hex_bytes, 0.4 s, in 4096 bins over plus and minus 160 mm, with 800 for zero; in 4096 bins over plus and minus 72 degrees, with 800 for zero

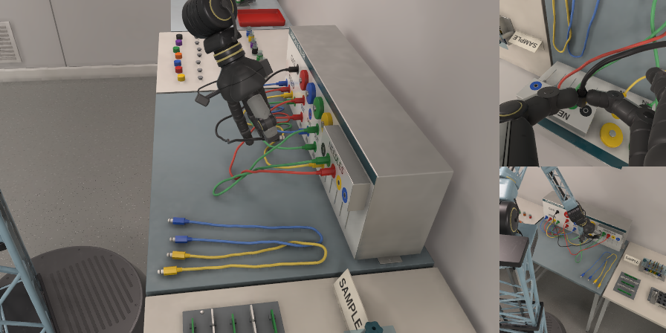R 56 520 760, 45 84 -29, -19 41 89, 9, tips 0 -18 158, 30 94 176, 0 14 161, -30 98 176. Camera 1566, 2 62 79, 100 -3 0

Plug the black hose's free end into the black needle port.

6B18A7AA98007FA7C4FFF800800800800800800800800800800800800
